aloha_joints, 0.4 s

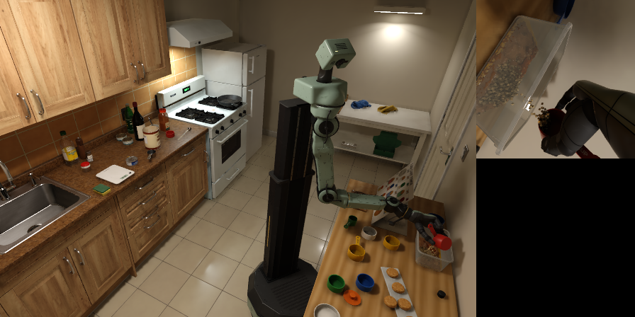R joints -59 5 84 -73 -32 -7, 533 437 1023, 96 -17 -21, 17 98 0, 40, tips 19 14 149, 20 93 150, 8 54 76, -14 51 68. Torso joints 821. Base. Camera 1057 -873 2085, -78 35 -52, 40 92 1
[-1.027, 0.090, 1.464, -1.274, -0.563, -0.117, 0.35, 0.019, 0.014, 0.149, 0.020, 0.093, 0.150, 0.008, 0.054, 0.076, -0.014, 0.051, 0.068, 0.821, 0.000, 0.000, 0.000]

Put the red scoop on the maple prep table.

[-1.042, 0.089, 1.415, -1.475, -0.566, 0.032, 0.22, 0.020, 0.035, 0.147, 0.022, 0.073, 0.147, 0.008, 0.054, 0.076, -0.014, 0.051, 0.068, 0.821, 0.000, 0.000, 0.000]
